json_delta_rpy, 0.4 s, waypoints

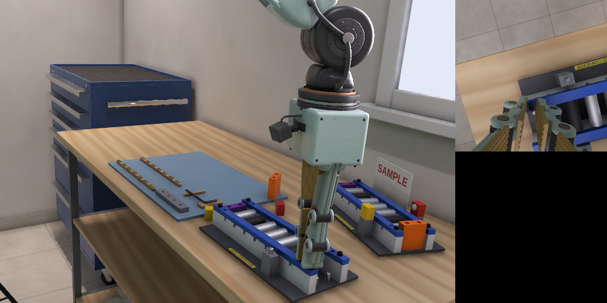R 920 -486 80, 0 0 -100, 40 92 0, 15. Base. Camera 421 -951 429, 55 79 -27, 83 -56 6

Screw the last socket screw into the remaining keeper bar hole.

{"arm": {"position": {"x": 0.1, "y": -0.1, "z": -0.4}, "rotation": {"roll": 0.0, "pitch": 0.0, "yaw": 37.6}}, "base": {"forward": 0.0, "left": 0.1, "turn_left": 0.0}}
